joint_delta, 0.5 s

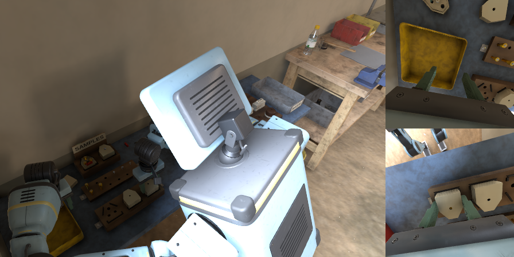R joints 118 5 -92 102 90 -87 -73, 398 56 61, 0 1 -100, 19 98 1, 53. L joints 128 56 -100 94 -84 89 -153, 537 348 98, -1 0 -100, -18 -98 0, 62. Torso joints 390. Base. Camera -72 498 973, 40 -61 -68, -79 -61 7

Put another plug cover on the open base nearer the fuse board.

R498497496497498499500515
